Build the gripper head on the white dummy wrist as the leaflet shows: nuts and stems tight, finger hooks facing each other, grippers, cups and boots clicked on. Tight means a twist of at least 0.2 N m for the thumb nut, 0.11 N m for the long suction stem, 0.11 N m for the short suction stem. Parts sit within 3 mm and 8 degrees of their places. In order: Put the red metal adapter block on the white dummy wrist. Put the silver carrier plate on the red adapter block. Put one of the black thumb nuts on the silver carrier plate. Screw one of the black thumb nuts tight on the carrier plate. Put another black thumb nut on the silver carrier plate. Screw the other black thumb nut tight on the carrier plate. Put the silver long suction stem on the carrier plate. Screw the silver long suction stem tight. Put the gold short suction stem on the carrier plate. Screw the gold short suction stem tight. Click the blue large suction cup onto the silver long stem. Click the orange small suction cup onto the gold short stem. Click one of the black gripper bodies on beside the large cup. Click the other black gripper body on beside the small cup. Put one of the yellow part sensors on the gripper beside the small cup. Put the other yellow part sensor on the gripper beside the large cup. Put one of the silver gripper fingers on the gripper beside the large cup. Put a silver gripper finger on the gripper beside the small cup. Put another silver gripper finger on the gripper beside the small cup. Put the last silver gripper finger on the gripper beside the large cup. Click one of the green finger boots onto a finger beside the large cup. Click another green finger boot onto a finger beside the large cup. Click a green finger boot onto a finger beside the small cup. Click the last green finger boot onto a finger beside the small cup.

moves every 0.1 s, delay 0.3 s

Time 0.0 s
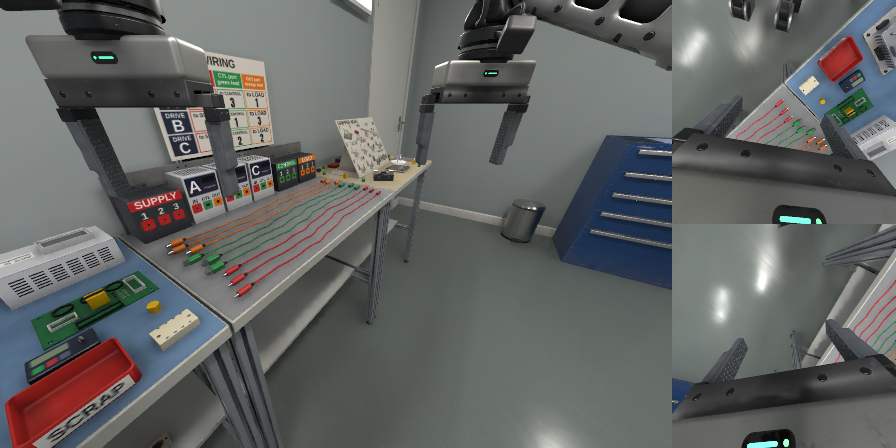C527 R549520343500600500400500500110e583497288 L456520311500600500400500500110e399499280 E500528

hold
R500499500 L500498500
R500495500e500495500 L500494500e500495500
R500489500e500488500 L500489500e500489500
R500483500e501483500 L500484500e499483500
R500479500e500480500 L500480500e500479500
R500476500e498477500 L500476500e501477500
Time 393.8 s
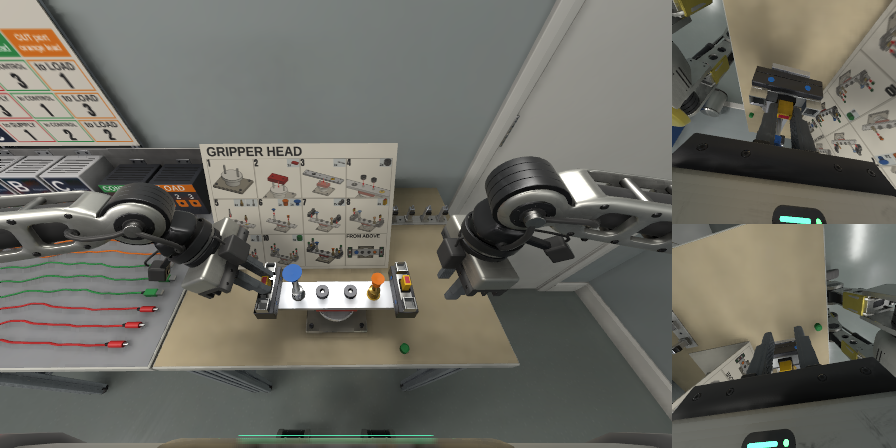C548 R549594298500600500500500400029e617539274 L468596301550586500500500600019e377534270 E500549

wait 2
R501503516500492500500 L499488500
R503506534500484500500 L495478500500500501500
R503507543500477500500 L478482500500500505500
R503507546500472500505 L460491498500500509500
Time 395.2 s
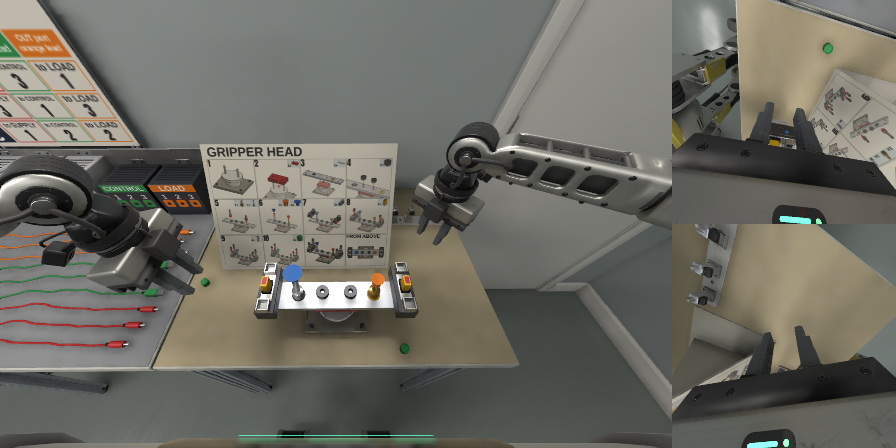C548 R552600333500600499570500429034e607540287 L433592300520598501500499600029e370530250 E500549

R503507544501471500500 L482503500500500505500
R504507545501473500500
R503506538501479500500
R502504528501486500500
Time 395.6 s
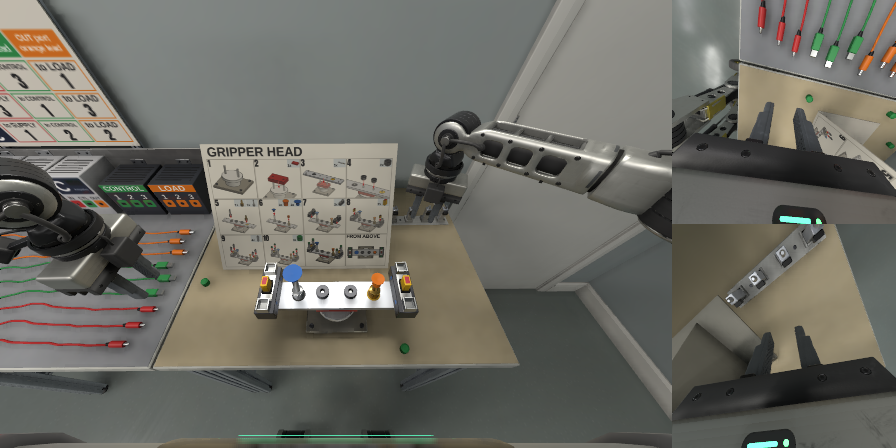C548 R554603350500600499594500467031e598541294 L413594299502600500500500600029e369530242 E500549

R501502516501493500500
hold
hold
hold
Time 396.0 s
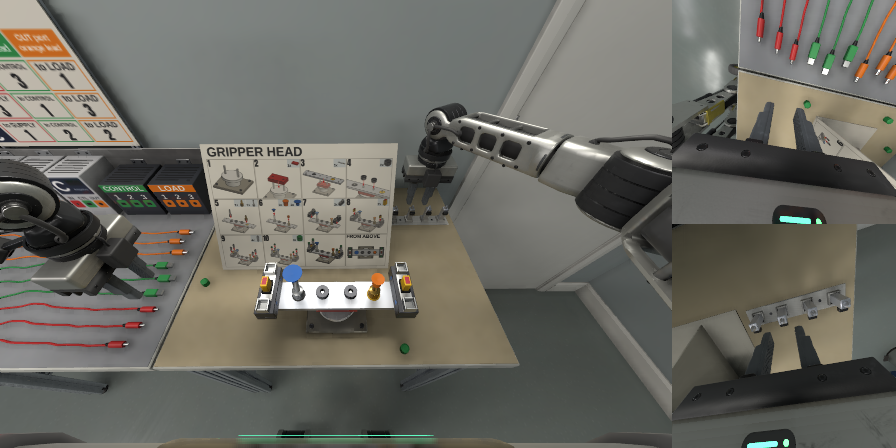C548 R555606366500600499600500498031e586542302 L412595299500600500500500600029e369530242 E500549

hold
hold
hold
R500511499
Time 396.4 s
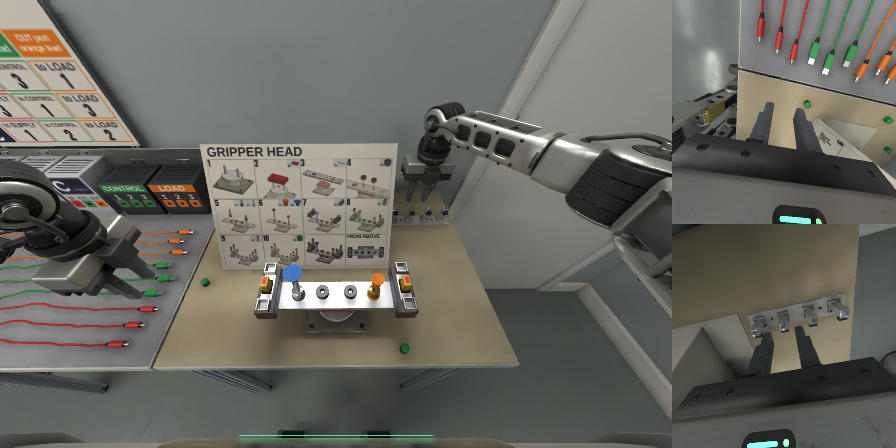C548 R555606367500600500600500500031e584542302 L412595299500600500500500600029e369530242 E500549

R500522499
R499528499
R499527500
R500523500
R500517500
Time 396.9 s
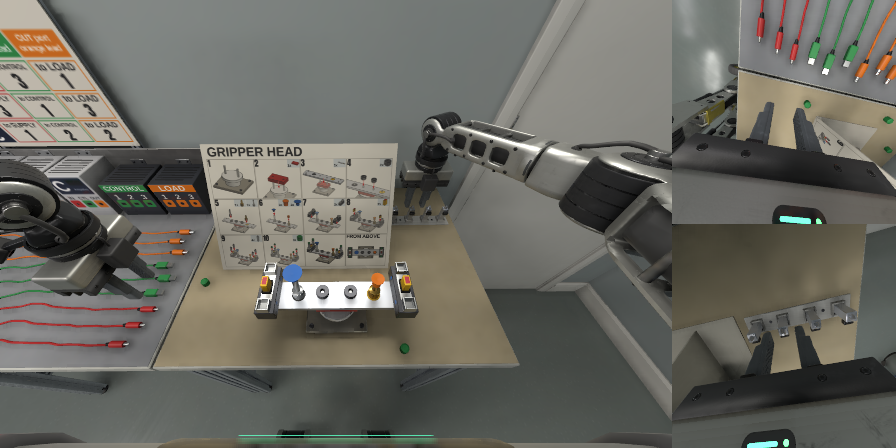C548 R555612367500600500600500500031e584544302 L412595299500600500500500600029e369530242 E500549

R500509500
hold
hold
R500499500500500500469
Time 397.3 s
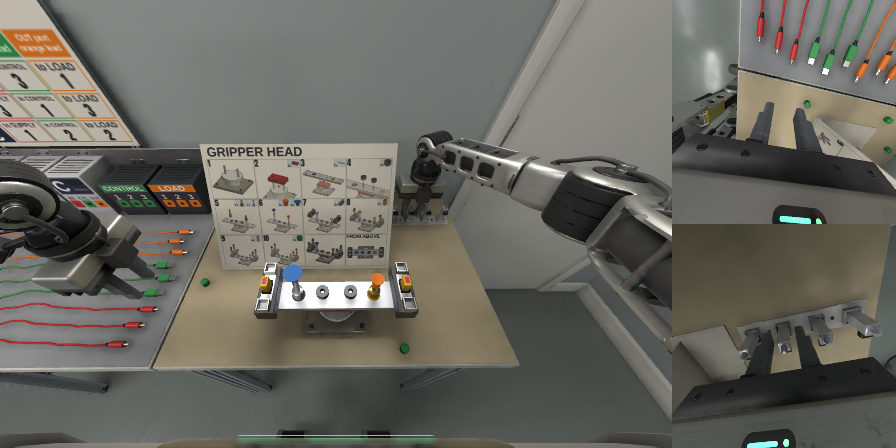C548 R555621367500600500600500500031e581549302 L412595299500600500500500600029e369530242 E500549

hold
hold
hold
hold
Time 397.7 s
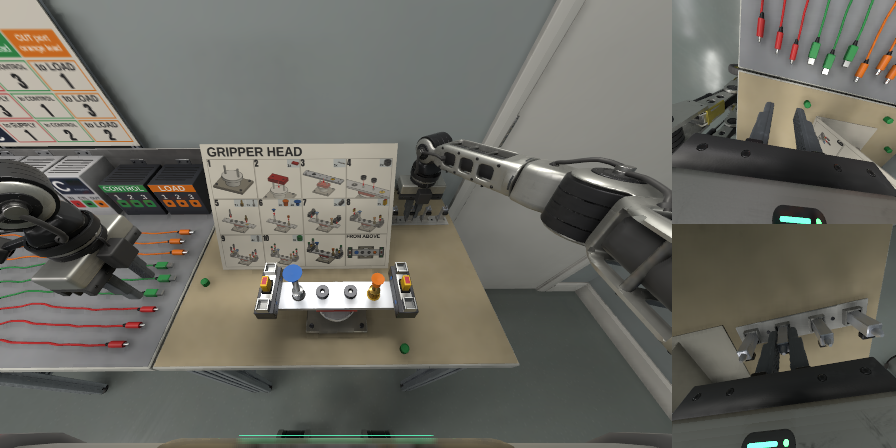C548 R555621367500600500600500500013e581549302 L412595299500600500500500600029e369530242 E500549

hold
R500489500
R500476500
R500463500500494500500
R500455500500487500500
R500449500500481500500
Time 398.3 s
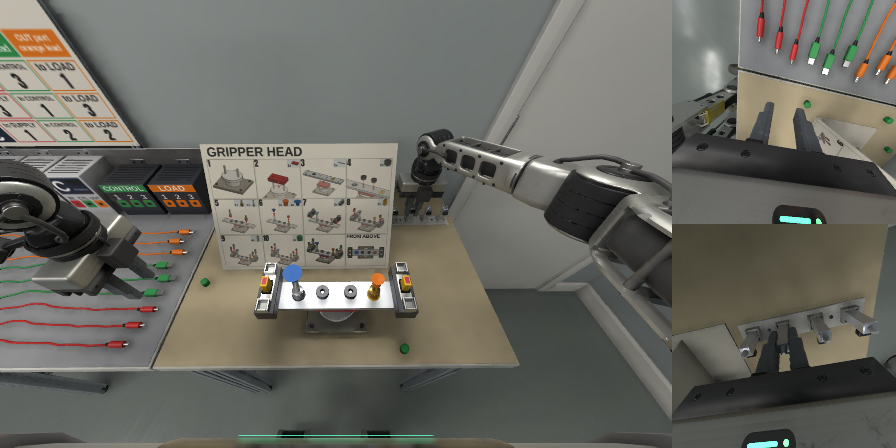C548 R555618367500600500600500500013e581548302 L412595299500600500500500600029e369530242 E500549

R499448499500477500500
R497448496499474500500
R493451490499472500500
R486460480500471500500
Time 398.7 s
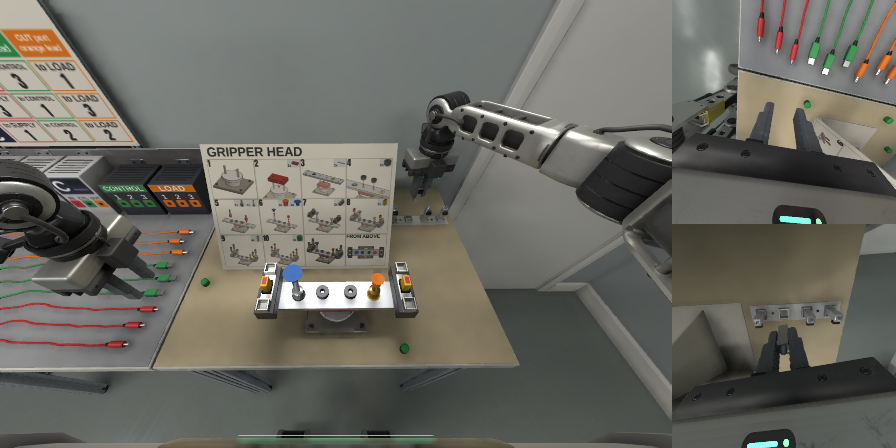C548 R555598367500600501598500522013e586539302 L412595299500600500500500600029e369530242 E500549

R480470471500471500500
R477481466499471500500
R475489464499471500500
R474495464499471500500
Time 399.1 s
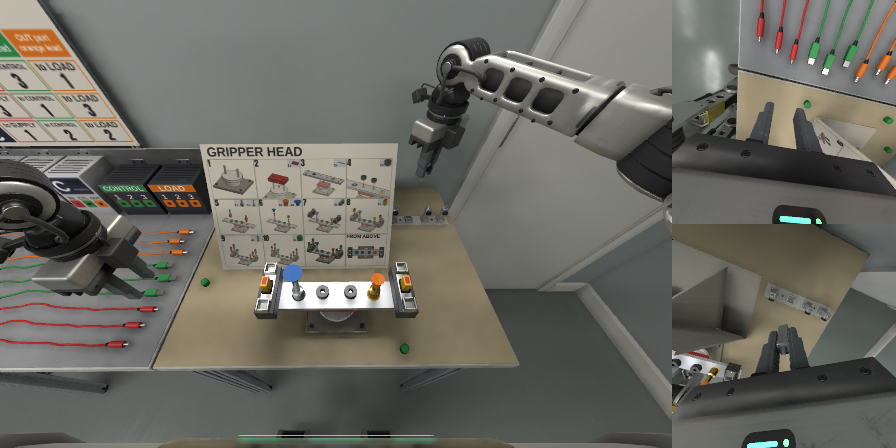C548 R550579361500600501580500560013e589530301 L412595299500600500500500600029e369530242 E500549

R475498464499471500500
R475500464499471500500
R475501465499471500500e500498500
R475501466500471500500
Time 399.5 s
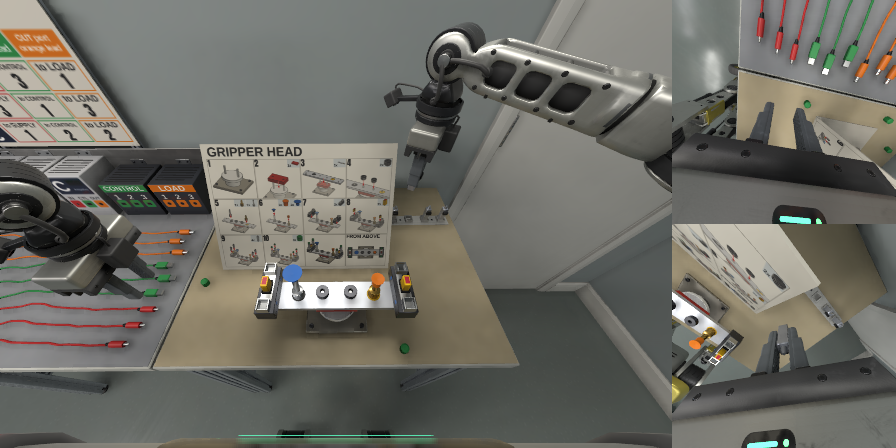C548 R539574346500600500546499589013e593528299 L412595299500600500500500600029e369530242 E500549

R474500467500471500500
R472500469499470500500
R470500470499471500500
R468500472499471500500
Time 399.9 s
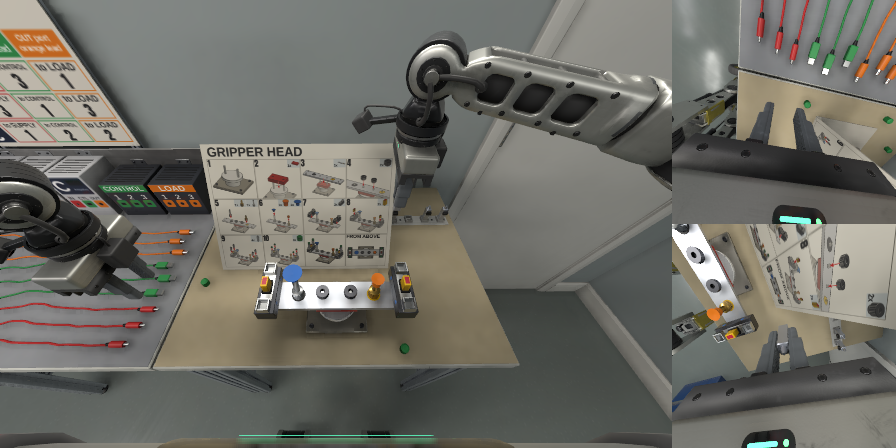C548 R529574330501600501504499600013e593528299 L412595299500600500500500600029e369530242 E500549

R466500474500471501500
R464500476500471501500
R463500477500471500500
R461500478500471500500
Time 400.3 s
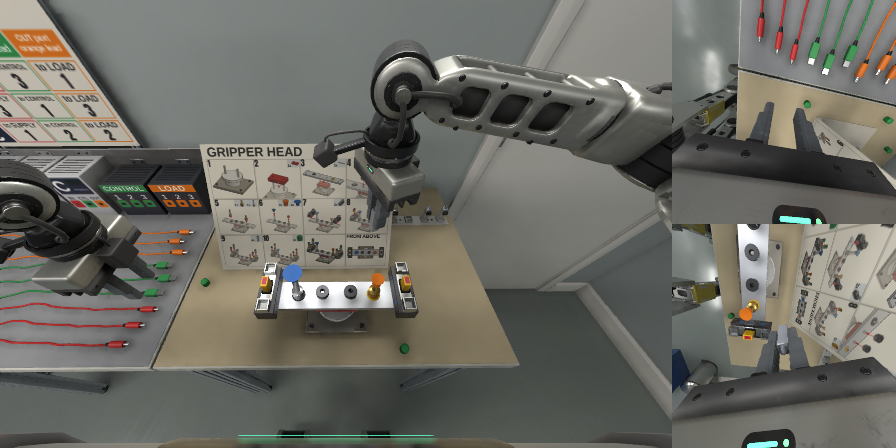C548 R515574318501600500460500592013e586528302 L412595299500600500500500600029e369530242 E500549

R459500478500471500500
R456500478500471500500
R454500478500471500500
R453502477500472500500
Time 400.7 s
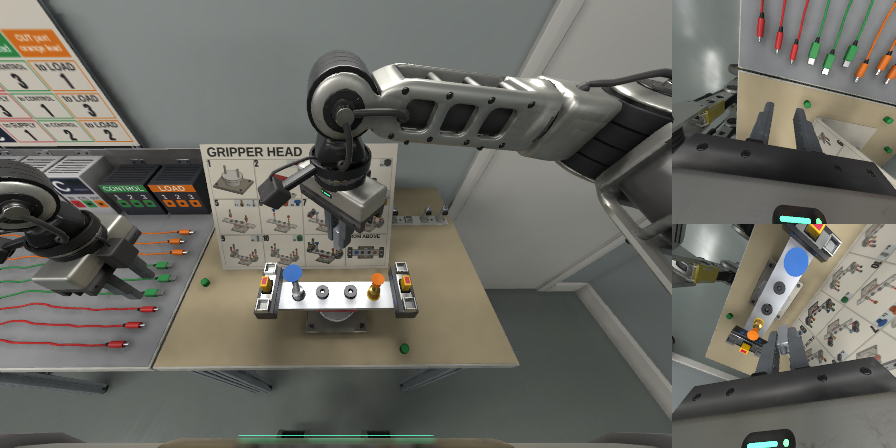C548 R498574308500600501425500566013e572528308 L412595299500600500500500600029e369530242 E500549

R454507477500473500500
R460517480500476501500
R468526484499480501500
R481529491500486501500
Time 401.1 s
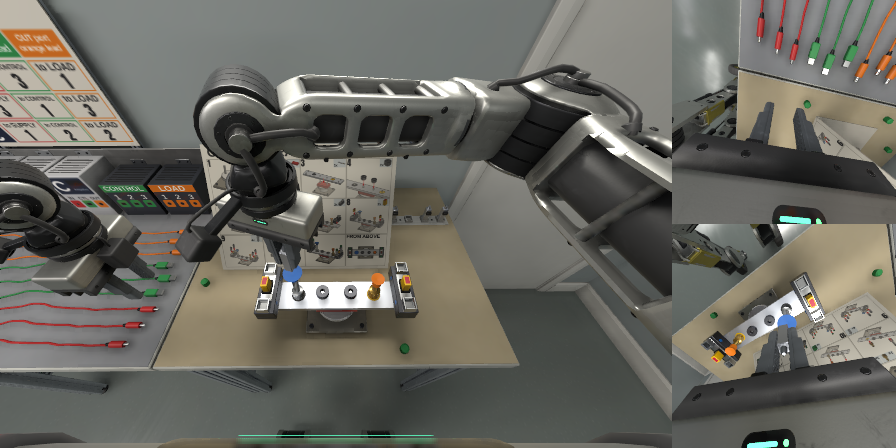C548 R478575298501600501404501528013e551527310 L412595299500600500500500600029e369530242 E500549

R491525496500492501500
R498514499
hold
hold
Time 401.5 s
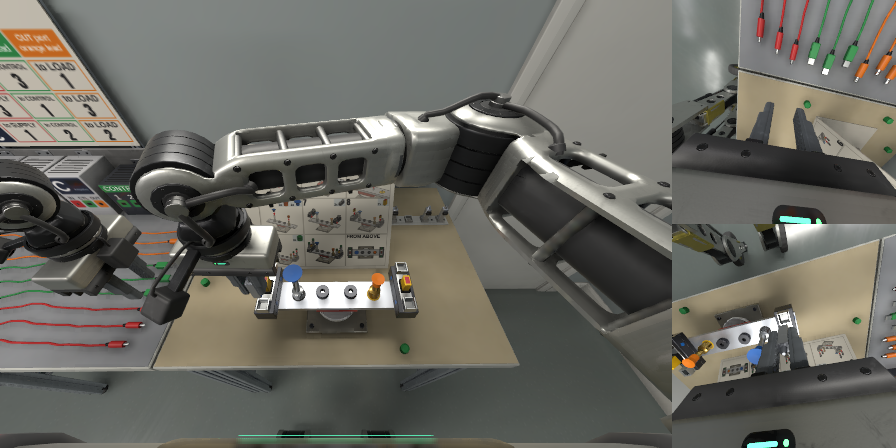C548 R467586292500600501400500501013e537532308 L412595299500600500500500600029e369530242 E500549

R500500500
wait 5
R501505498
R501510497
R501510498
